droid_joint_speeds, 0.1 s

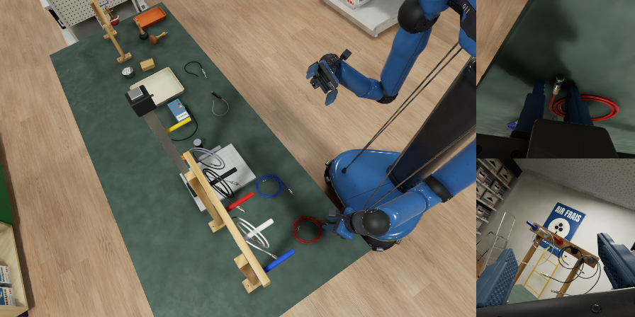R joints 19 -8 141 96 -59 81, 439 -137 375, 58 70 42, 35 -67 65, 94. L joints 8 5 111 25 -98 131, 521 184 17, 33 -38 -86, 75 66 0, 27. Torso joints 574. Camera 813 390 1091, -6 -48 -87, -93 34 -12

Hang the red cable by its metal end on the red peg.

[0.00, 0.00, 0.00, 0.00, 0.00, 0.00, 0.00, 0.00, 0.00, 0.00, 0.00, 0.00, 0.00, 0.97, 0.000]
